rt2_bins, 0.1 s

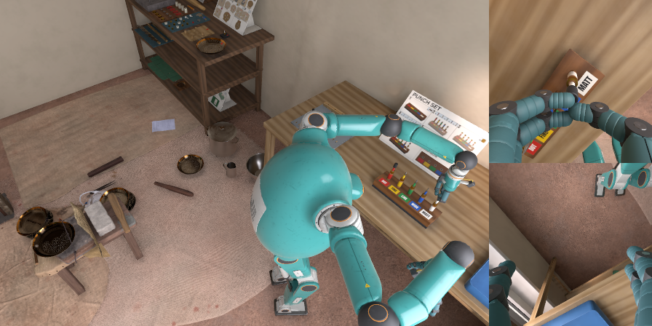R 276 -402 239, 0 0 -100, 0 100 0, 126, tips 0 -75 146, 12 74 147, -12 74 147. L 553 -5 158, 3 4 -100, -42 -91 -4, 0, tips 0 6 128, 12 -4 129, -12 -5 130. Base. Camera -325 -768 1306, 5 66 -75, 100 -8 0

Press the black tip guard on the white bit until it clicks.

0 128 128 128 128 128 128 0 128 128 128 128 128 128 128 128 128 128 128 127 128 128 128 255 128 125 127 128 130 127 128 131 127 128 128 128
